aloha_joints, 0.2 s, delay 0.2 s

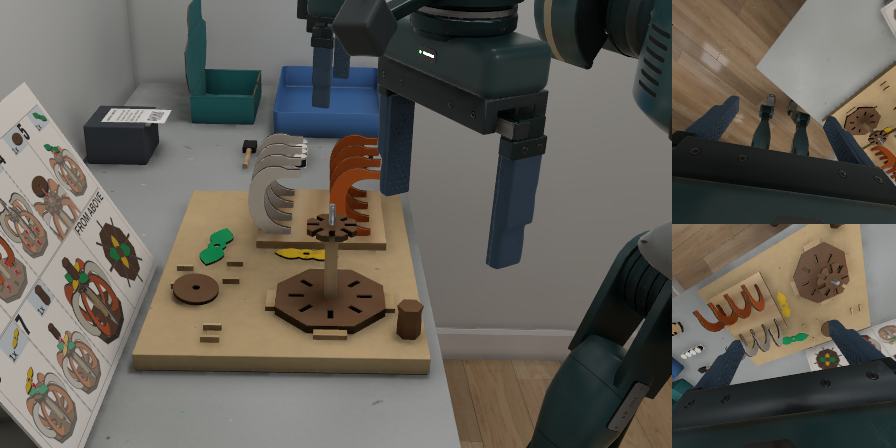R joints 0 122 2 123 -64 75 -108, 335 -370 280, 2 -5 -100, 66 75 -2, 110. L joints 111 22 -94 76 -72 98 -125, 512 94 338, 0 0 -100, 0 -100 0, 110. Torso joints 416. Base. Camera 820 475 563, -45 -77 -44, -87 50 2
[1.937, 0.378, -1.639, 1.325, -1.255, 1.719, -2.183, 1.00, 0.005, 2.136, 0.037, 2.152, -1.117, 1.311, -1.884, 1.00, 0.416, 0.000, 0.000, 0.000]

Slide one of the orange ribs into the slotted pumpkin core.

[1.938, 0.378, -1.639, 1.325, -1.255, 1.719, -2.183, 1.00, 0.229, 2.099, -0.183, 2.187, -1.171, 1.349, -1.373, 1.00, 0.416, 0.000, 0.000, 0.000]
